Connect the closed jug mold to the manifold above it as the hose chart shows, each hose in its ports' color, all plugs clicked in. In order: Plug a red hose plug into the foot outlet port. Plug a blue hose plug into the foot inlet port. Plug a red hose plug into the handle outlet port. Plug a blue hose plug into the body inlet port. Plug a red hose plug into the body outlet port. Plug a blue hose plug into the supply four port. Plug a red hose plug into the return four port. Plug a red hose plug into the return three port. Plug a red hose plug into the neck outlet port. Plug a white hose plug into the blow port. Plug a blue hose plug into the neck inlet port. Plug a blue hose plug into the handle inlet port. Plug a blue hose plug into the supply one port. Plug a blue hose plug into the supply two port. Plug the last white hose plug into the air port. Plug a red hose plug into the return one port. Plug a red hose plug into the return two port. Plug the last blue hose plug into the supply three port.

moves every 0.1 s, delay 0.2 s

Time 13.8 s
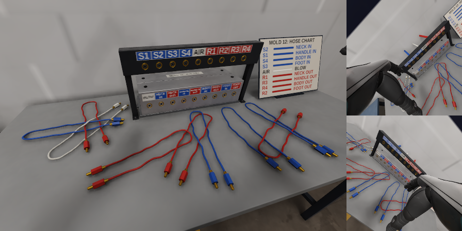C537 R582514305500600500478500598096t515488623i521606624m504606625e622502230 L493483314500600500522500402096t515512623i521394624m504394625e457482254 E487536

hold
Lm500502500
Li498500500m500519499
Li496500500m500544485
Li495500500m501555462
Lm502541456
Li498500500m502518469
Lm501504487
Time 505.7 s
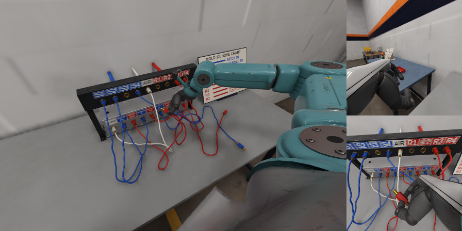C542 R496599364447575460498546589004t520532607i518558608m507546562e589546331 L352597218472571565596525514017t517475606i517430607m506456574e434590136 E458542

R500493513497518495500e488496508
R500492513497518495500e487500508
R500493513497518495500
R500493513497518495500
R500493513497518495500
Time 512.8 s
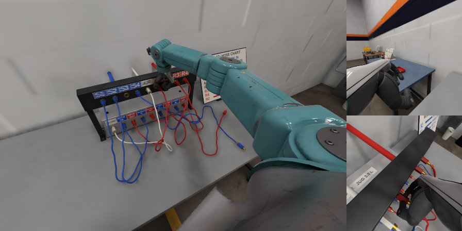C542 R483602410450587497577546544003t516534606i518559608m507546562e534548345 L352597218472571565596526514017t517475606i517430607m506456574e434590136 E458542

R493495508500499503500
R493495507505499495500
R493495506507501497500
R494495506507503505500
R495496505510505509500e527499502
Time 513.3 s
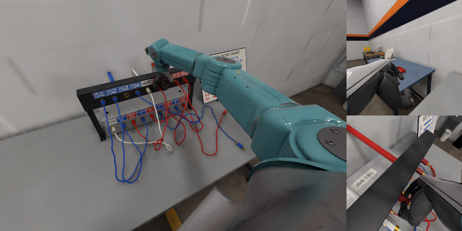C542 R482601412452588500579543544002t514535606i518559609m507546562e533548345 L352597218472571565596526514017t517475606i517430607m506456574e434590137 E458542

R495496504513506509500e528500502
R495495503510504506500
hold
hold
hold
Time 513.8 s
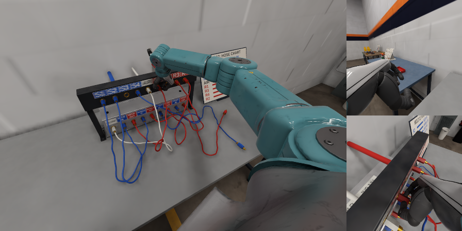C542 R482601412444581517578544544003t515535606i518559609m507546562e545549345 L352597218472571565596525514017t517475606i517430607m506456574e434590136 E458542

R498497500t504517489i504480486
R500500497500500500500t501506497i501492496
Rt499500500i500500501
Rt499499500i500501500
R500500498t499498500i500501500
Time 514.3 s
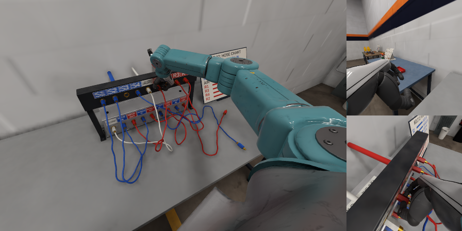C542 R482601411444581517578545544004t515534607i518560610m507546562e545549345 L352597218472571565596525514017t517475606i517430607m506456574e434590136 E458542

R501500497t500497500i500501499
R504498492t500494500i499505498m500499502
R507495487t501491500i499509497m500498506
R511489479t501494500i499509497m500498507
R515484472t502498500i500503499m500499507
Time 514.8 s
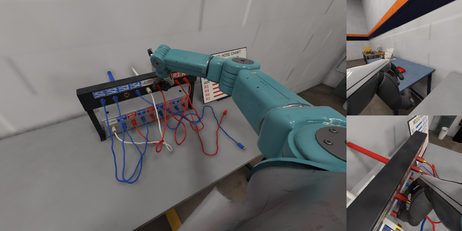C542 R483601409444581517578544544011t515529607i517565609m507545564e549549345 L352597218472571565596525514017t517475606i517430607m506456574e434590136 E458542

R517479469i500499500m500500506
R516478469t501500500
R512482476
R508489484
R504495493
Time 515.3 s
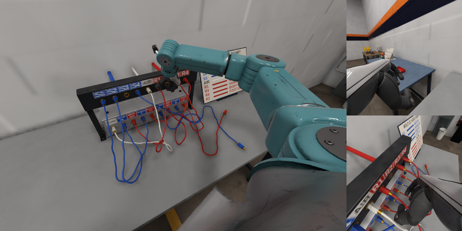C542 R490591394444581517578544544017t517525607i517570608m507543573e563546343 L352597218472571565596525514017t517475606i517430607m506456574e434590136 E458542

R502498498m499500501
hold
hold
hold
R494501499501501498500t500502500i500498500
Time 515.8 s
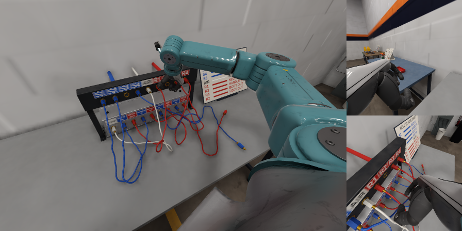C542 R492589391444581517578544544017t517525607i517569608m506543574e565545343 L352597218472571565596525514017t517475606i517430607m506456574e434590136 E458542

R487502498503501495500t501507498i501494498m500500498
R477504497505502491500t500502499i500498499m501500500e469499506
R470506496507503489500t501507498i501493498m500500498e456498507
R470509500506502490500t500498501i500502501m500500501
R475513505505501492500t500497501
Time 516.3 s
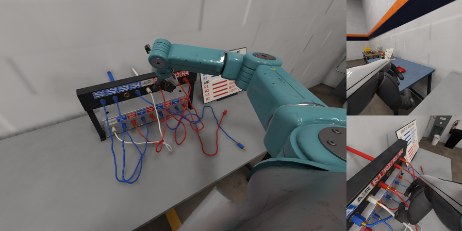C542 R484591390455586524584532544010t517529605i518565606m506543573e552545345 L352597218472571565596526514017t517475606i517430607m506456574e434590136 E458542

R483515511503501495500
R489517514
R492514514
R493510512
R495507511
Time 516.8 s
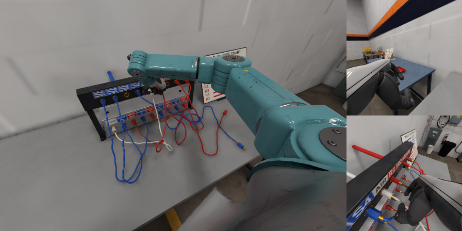C542 R475599397462588528587523544014t517526606i518568607m506543574e539548345 L352597218472571565596525514017t517475606i517430607m506456574e434590136 E458542

R496506509
R497504507
R498503505
hold
R499500500
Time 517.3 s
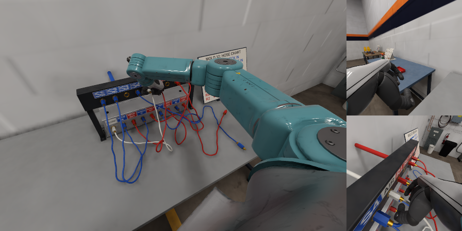C542 R473601401462588528587524544014t517526606i518568607m506543574e535549345 L352597218472571565596525514017t517475606i517430607m506456574e434590136 E458542

R499500500
hold
Rt500503500i500498500
Rt500505500i500495500
hold
Ri500495500
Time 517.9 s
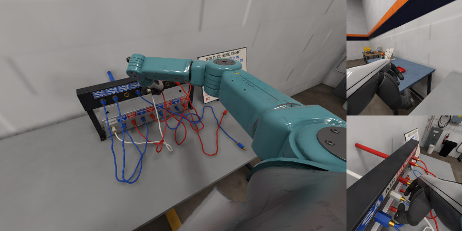C542 R473601401462588528587523544012t517528606i518567607m506543574e534549345 L352597218472571565596525514017t517475606i517430607m506456574e434590136 E458542

Ri500495500
Rt500501500
Rt500502500i500495500
Rt500503500i500495500
Rt500504500i500495500
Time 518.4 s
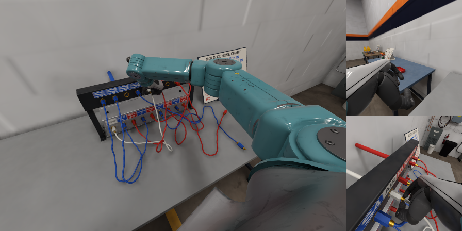C542 R473601401462588528587524544005t517532606i518560608m506543574e534549345 L352597218472571565596525514017t517475606i517430607m506456574e434590136 E458542

Ri500499500
Rt500503500i500501500
Rt501502498i501495497
Rt502511493i503486492m500500498
Rt503519487i505479485m500500497
Rt503522485i505477483m500500497
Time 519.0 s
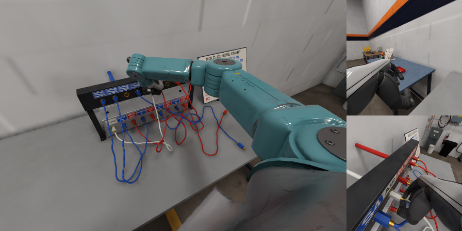C542 R473601401462588528587524544000t518536606i519556608m506543574e534549345 L352597218472571565596525514017t517475606i517430607m506456574e434590136 E458542

Rt503523484m500500497
Rt503522485i505478484m500500497
Rt503523484i505477482m500500497
Rt503524483i506476481m500500497
Rt503524482m500500497
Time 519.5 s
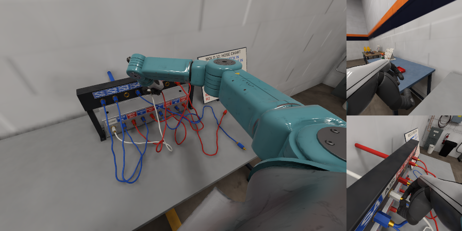C542 R473601401462588528587524544000t518537606i519555608m506543569e534549345 L352597218472571565596525514017t517475606i517430607m506456574e434590136 E458542

R498500501m500500497
R497500501499501501500
R496499502498501503500t503525482i506475480m500501498
R495498504498500504500
R495498506502500498500
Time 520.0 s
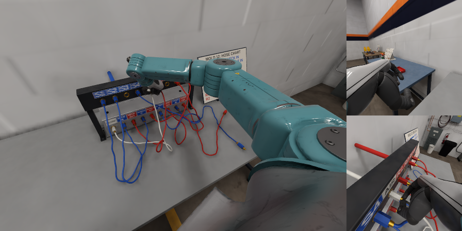C542 R473601401461588527587525543000t518537606i519555609m506543565e534549345 L352597218472571565596526514017t517475606i517430607m506456574e434590136 E458542

R494498507504500494500
R494499507501500500500
R494499507497500507500
R494499508500500502500
R493499508504500494500
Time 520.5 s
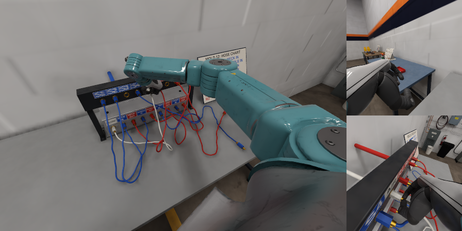C542 R472601402462588527587525542000t516538606i518555609m506544564e533550345 L352597218472571565596526514017t517475606i517430607m506456574e434590137 E458542

R493498507
R494498507500499502500
hold
hold
hold
